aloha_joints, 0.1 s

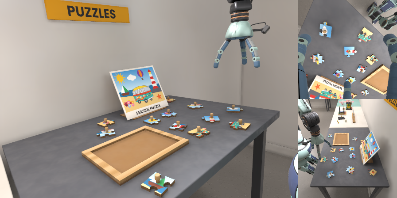R joints 47 8 113 6 54 -141, 281 -300 224, 0 0 -100, 0 100 0, 142, tips 0 -82 147, 71 41 147, -71 41 147. Torso joints 287. Base. Camera 61 490 292, 64 -73 -23, -76 -64 -8
[0.821, 0.147, 1.967, 0.112, 0.945, -2.453, 1.00, 0.000, -0.082, 0.147, 0.071, 0.041, 0.147, -0.071, 0.041, 0.147, 0.287, 0.000, 0.000, 0.000]

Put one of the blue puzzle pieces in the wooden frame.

[0.823, 0.141, 1.973, 0.114, 0.944, -2.456, 1.00, 0.000, -0.082, 0.147, 0.071, 0.041, 0.147, -0.071, 0.041, 0.147, 0.287, 0.047, -0.016, 0.083]
